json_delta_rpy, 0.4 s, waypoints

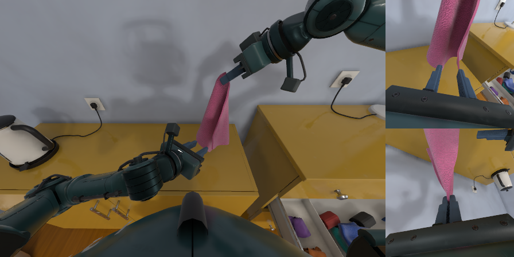R 470 -94 653, 48 53 -70, -74 67 -1, 3. L 375 -21 469, 71 -55 -44, -61 -79 0, 33. Base. Head 0 43. Camera 112 0 798, 73 0 -68, 0 -100 0

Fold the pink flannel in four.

{"right": {"position": {"x": -0.1, "y": -0.1, "z": 0.2}, "rotation": {"roll": 0.1, "pitch": 0.0, "yaw": 0.1}, "grip": 0.00}, "left": {"position": {"x": -4.7, "y": -9.3, "z": 2.7}, "rotation": {"roll": 1.5, "pitch": 1.4, "yaw": 2.4}}, "base": {"forward": 0.1, "left": 0.0, "turn_left": 0.0}, "head": {"pan": 0.1, "tilt": 0.0}}
